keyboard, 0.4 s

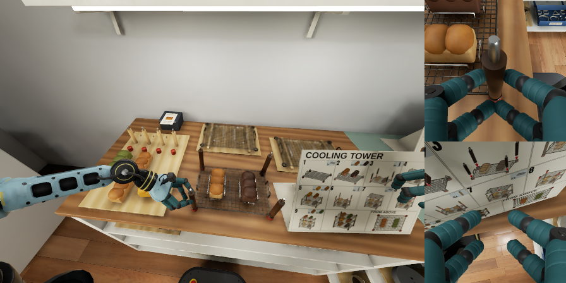R 509 349 165, 6 99 16, 95 0 -31, 27, tips 19 -22 131, 19 21 131, -19 21 131, -19 -21 131. L -88 489 220, 73 68 -6, -10 2 -100, 15, tips 19 15 130, 19 -16 131, -19 -6 127, -19 6 127. Base. Head 6 44. Camera 1430, 0 69 72, 100 0 0

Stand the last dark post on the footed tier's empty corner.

R> x1 L> z19 thumb 0 12 1 index 0 -12 2 middle 0 -16 3 ring 0 16 3
